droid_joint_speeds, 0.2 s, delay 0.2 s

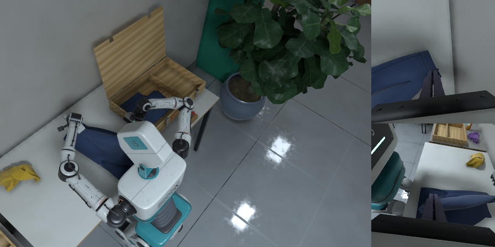R joints 85 61 -56 126 -61 81 -20, 333 -107 1029, 0 59 -81, 100 1 1, 3. L joints 103 4 -101 56 89 -66 142, 676 -12 943, 45 -13 -88, 89 -1 46, 4. Torso joints 285. Base. Camera -321 504 2528, 26 -52 -82, -78 -61 13

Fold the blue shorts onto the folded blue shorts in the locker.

[-0.25, 0.35, -0.04, 0.02, -0.10, 0.05, -0.42, 1.00, -0.13, -0.09, -0.04, 0.04, -0.21, 0.24, 0.29, 0.99, 0.000, 0.000, 0.000, 0.00]
